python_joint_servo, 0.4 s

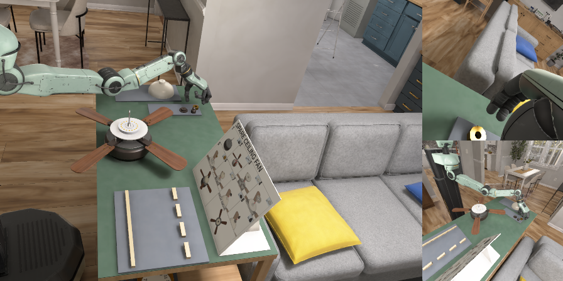R joints -14 69 38 -20 -75 33, 910 157 64, 0 0 -100, 94 -33 0, 63, tips 19 15 149, 31 97 150, 8 97 150, -14 48 80. Torso joints 484. Base. Camera 172 -1248 1014, 43 68 -60, 89 -42 16
arm.servo_j([-0.247, 1.196, 0.656, -0.349, -1.307, 0.579])
arm.gripper.move(0.063)
arm.move_thumb(0.019, 0.015, 0.149)
arm.move_index(0.031, 0.097, 0.150)
arm.move_middle(0.008, 0.097, 0.150)
arm.move_ring(-0.014, 0.048, 0.080)
torso.move(0.484)
base.move(0.000, 0.000, 0.000)

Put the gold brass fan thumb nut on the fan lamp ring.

arm.servo_j([-0.247, 1.215, 0.569, -0.357, -1.244, 0.604])
arm.gripper.move(0.056)
arm.move_thumb(0.019, 0.020, 0.149)
arm.move_index(0.031, 0.092, 0.150)
arm.move_middle(0.008, 0.093, 0.150)
